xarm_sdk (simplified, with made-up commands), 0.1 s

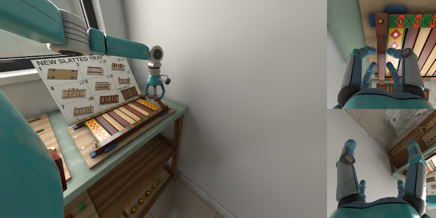R 444 -61 394, 0 0 -100, 0 100 0, 126, tips 0 -73 123, 72 0 123, 0 72 123, -72 0 123. L 516 455 69, -1 0 -100, -71 -71 1, 38, tips 0 26 123, 26 0 124, 0 -26 123, -26 0 123. Base. Head 42 32. Camera 143 60 330, 63 57 -53, 67 -74 0
right.set_servo_cartesian([444.3, -61.1, 394.4, 180.0, -0.1, 180.0])
right.set_gripper_position(850)
right.move_thumb(0.0, -72.6, 123.2)
right.move_index(72.4, 0.0, 123.3)
right.move_middle(0.0, 72.4, 123.3)
right.move_ring(-72.4, 0.0, 123.3)
left.set_servo_cartesian([515.6, 454.6, 69.0, 179.6, 0.3, -44.9])
left.set_gripper_position(257)
left.move_thumb(0.0, 25.6, 123.1)
left.move_index(25.7, 0.0, 123.6)
left.move_middle(0.0, -26.0, 122.9)
left.move_ring(-25.6, 0.0, 123.0)
base.move(0.0, 0.0, 0.0)
head.move(41.9, 31.9)

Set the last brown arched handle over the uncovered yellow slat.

right.set_servo_cartesian([444.2, -61.1, 394.4, 180.0, 0.0, 180.0])
left.set_servo_cartesian([515.8, 454.0, 70.4, 179.6, 0.2, -44.9])
left.set_gripper_position(258)
left.move_thumb(0.0, 25.8, 123.1)
left.move_index(26.1, 0.0, 123.5)
left.move_middle(0.0, -26.4, 122.9)
left.move_ring(-25.4, 0.0, 122.6)
